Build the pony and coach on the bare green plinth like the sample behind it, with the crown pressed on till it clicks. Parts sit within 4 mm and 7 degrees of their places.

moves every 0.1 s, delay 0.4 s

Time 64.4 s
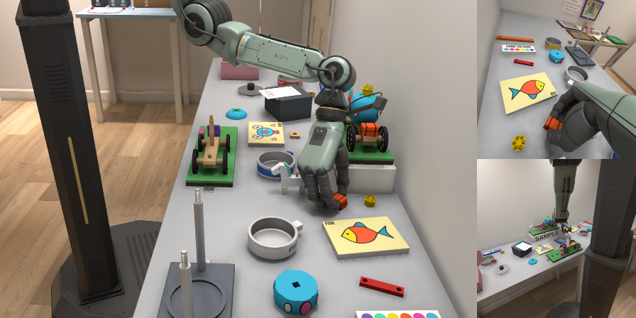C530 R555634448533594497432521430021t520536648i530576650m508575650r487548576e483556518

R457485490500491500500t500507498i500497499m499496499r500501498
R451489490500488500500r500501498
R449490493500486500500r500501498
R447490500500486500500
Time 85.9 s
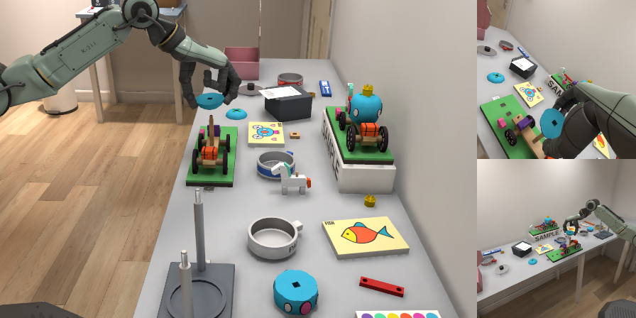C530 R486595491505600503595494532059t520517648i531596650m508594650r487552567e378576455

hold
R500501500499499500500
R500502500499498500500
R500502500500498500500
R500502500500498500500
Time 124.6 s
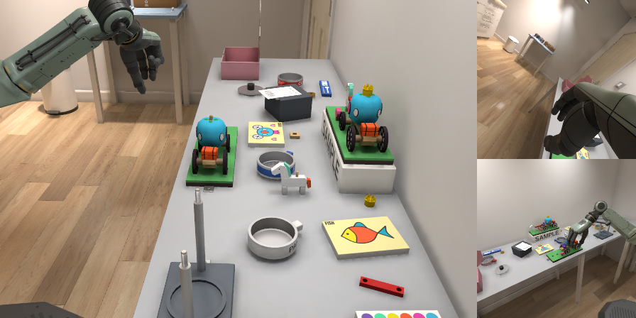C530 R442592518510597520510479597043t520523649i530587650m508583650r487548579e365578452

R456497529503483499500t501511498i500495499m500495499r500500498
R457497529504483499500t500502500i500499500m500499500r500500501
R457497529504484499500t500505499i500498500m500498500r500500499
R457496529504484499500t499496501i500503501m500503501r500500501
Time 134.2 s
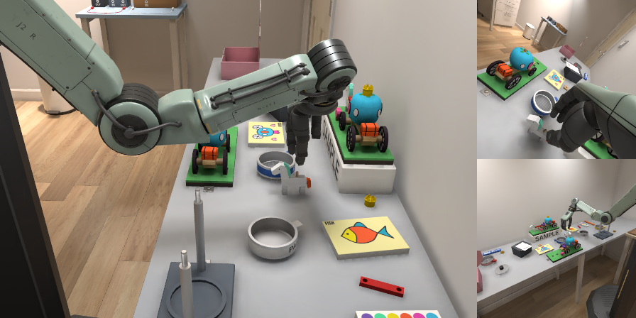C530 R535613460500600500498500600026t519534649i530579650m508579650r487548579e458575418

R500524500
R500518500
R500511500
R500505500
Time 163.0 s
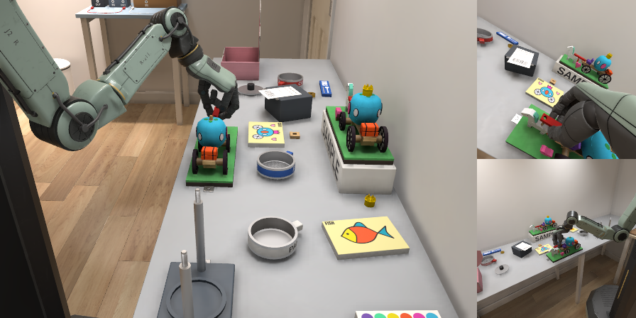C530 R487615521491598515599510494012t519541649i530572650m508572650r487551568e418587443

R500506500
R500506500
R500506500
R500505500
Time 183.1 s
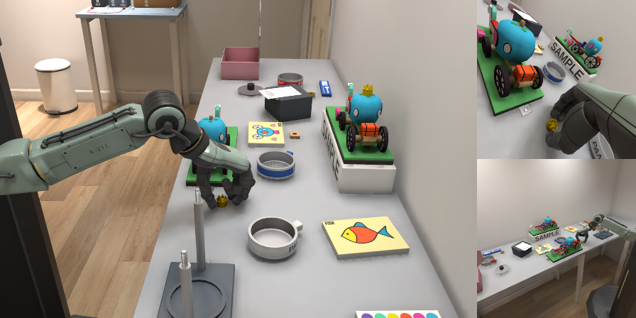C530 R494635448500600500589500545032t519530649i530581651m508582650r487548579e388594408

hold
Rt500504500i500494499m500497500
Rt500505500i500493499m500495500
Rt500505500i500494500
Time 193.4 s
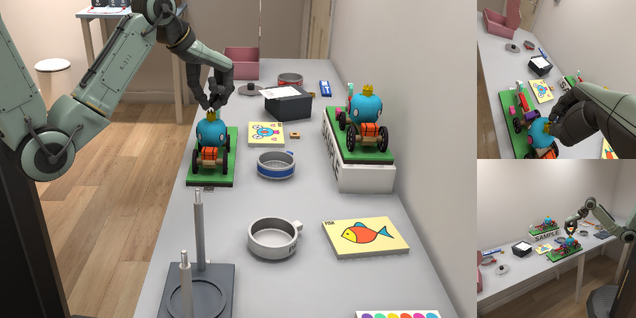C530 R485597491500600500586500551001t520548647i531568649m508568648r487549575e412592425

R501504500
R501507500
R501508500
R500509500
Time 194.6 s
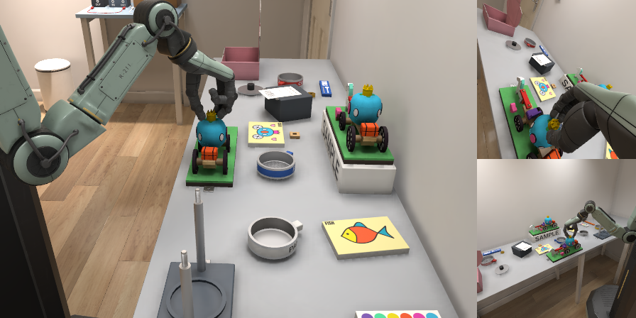C530 R485603491500600500586500551026t520534648i531579650m508579650r487549580e410593422

Rt500505500i500494500m500494500
Rt500506500i500494500m500494500
Rt500502499i499499499m500498499
Rr500500499
R500499500r500500498
R500498500i500499500m500499499
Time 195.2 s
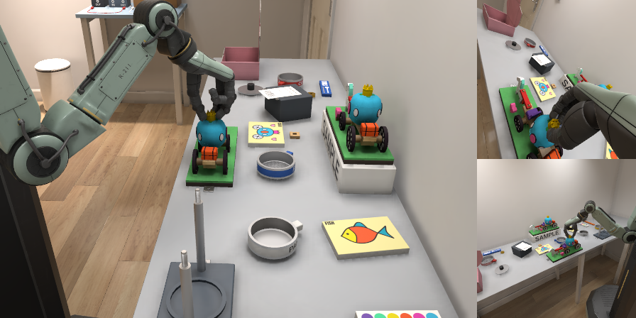C530 R485603491500600500586500551018t520537649i531574650m508574651r487549580e410593422

R500496500
R500496500
R500497500
hold
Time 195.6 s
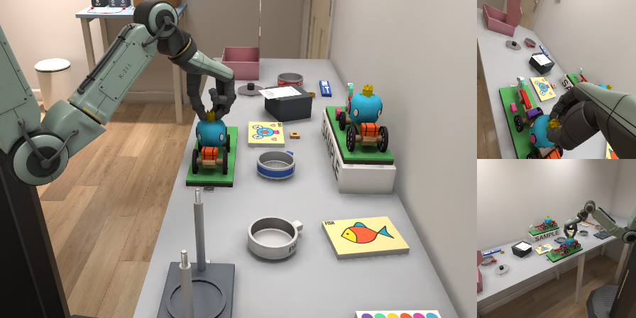C530 R485603491500600500586500551017t520537649i530573650m508573650r487549579e410593422

hold
hold
R500502500
R500504500
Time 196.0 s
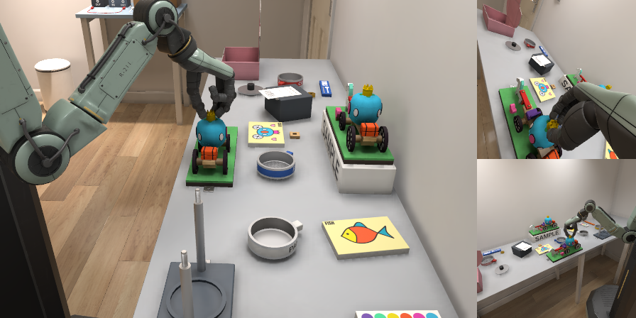C530 R485601491500600500586500551018t520537649i531573650m508573650r487549578e411593423

hold
hold
hold
Rt500502500m500499500
R500498500t500501500i500499500m500499500
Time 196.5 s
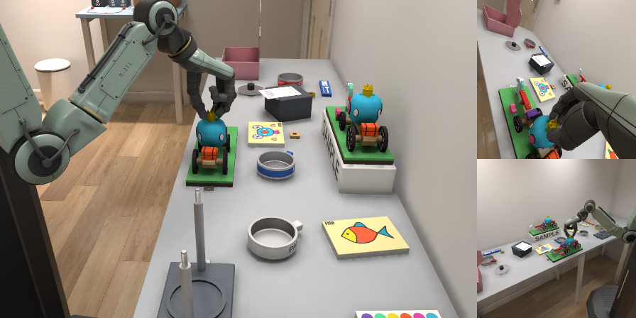C530 R485602491500600500586500551017t520537649i531573650m508573650r487549578e411593423

R500493500t500499500i500501500m500501500
R499488499
R498480493t500499500i500501500m500501500
R497474485t500497500i500504500m500504500r500500501
R495475477t500494500i500507500m500507500
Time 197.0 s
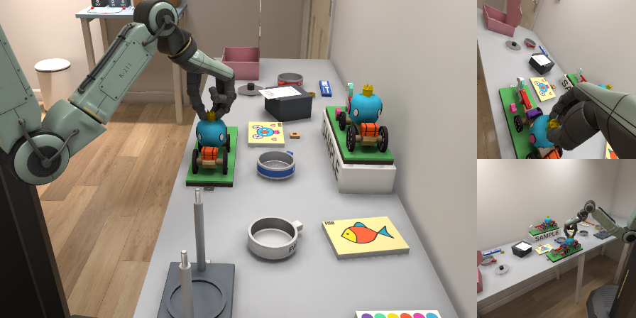C530 R485602491500600500586500551018t519536649i531573650m508573650r487549578e410593423

R493480472t500491500i500510500m500510500r500500501
R494485475t500490500i500511500m500511500r500500501
R496489482t500489500i500511500m500511500
R498495491t500489500i500510500m500511500
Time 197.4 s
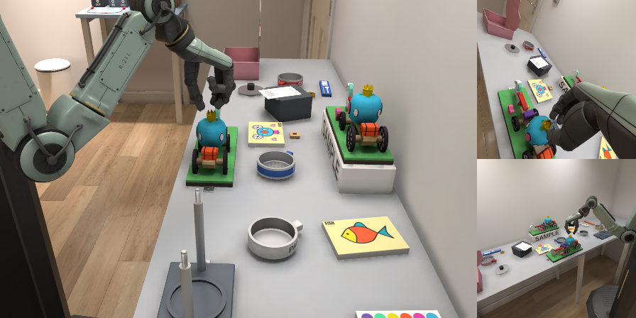C530 R485594488501600500586500551021t519535649i531575650m508575650r487549578e413592424

Rt500493500i500507500
R500500500
hold
hold
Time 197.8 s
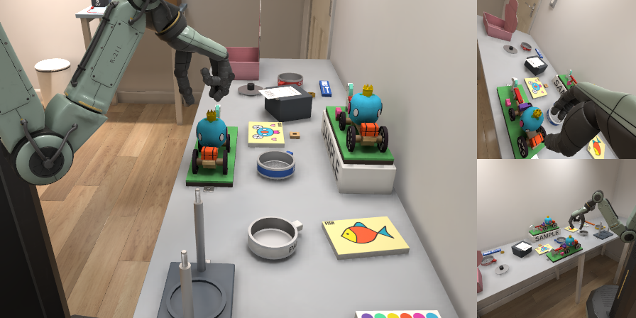C530 R482586478501600500586499551046t519524649i531589650m508589650r487549579e413593422

hold
hold
hold
hold
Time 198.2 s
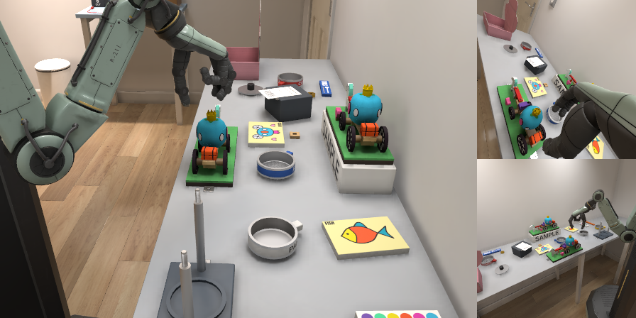C530 R482586477500600500586500551060t519517649i531595650m508596650r487549579e413593422

hold
hold
hold
hold
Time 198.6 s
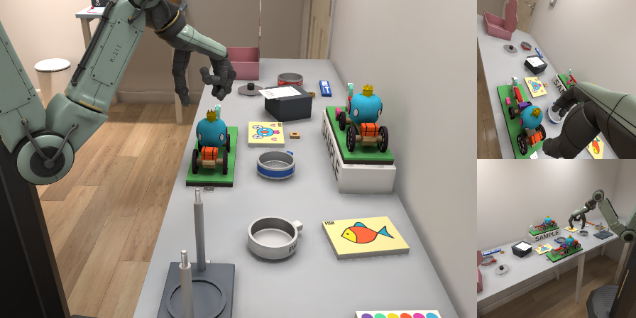C530 R482586477500600500586500551060t519517649i531595650m508596650r487549579e413593423

hold
hold
hold
hold
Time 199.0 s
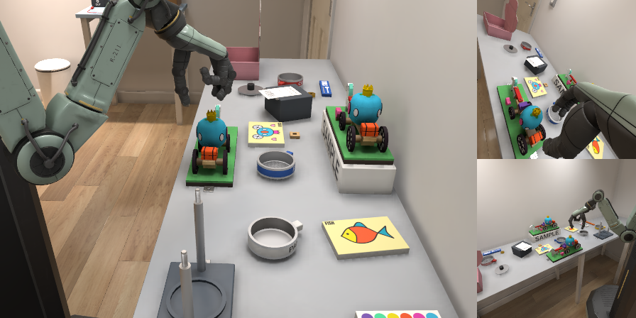C530 R482586477500600500586500551060t519517649i531595650m508596650r487549579e413593423

done
